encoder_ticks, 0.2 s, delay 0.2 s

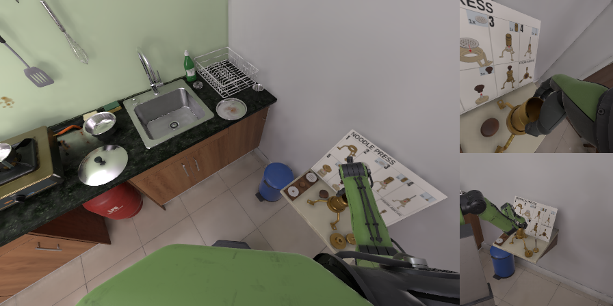R joints 6 32 76 -94 107, 386 -488 183, 3 6 -100, -40 -91 -7, 52, tips 15 11 125, 24 78 125, 6 78 125, -10 41 57. Torso joints 936. Base. Camera 119 5 918, 53 4 -84, 7 -100 0
2122,2409,2915,976,3267,52,15,11,125,24,78,125,6,78,125,-10,41,57,936,0,0,2048

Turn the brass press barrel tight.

2349,2366,2576,847,3609,36,18,40,119,23,66,123,6,67,122,-10,42,57,936,0,0,2048
